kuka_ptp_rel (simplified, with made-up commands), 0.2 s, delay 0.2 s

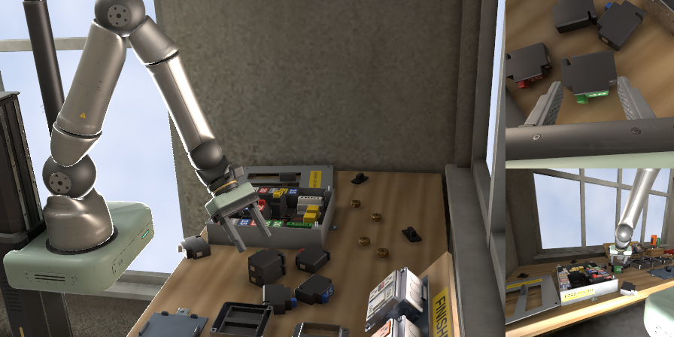R joints -8 20 15 143 -105 35 -25, 441 46 85, 53 -31 -79, -55 -83 -5, 64. Torso joints 549. Camera 779 -1079 703, -26 90 -36, 97 25 -7

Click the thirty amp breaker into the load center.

PTP_REL {A1 0.00, A2 0.03, A3 0.02, A4 -0.05, A5 0.05, A6 0.01, A7 -0.05}
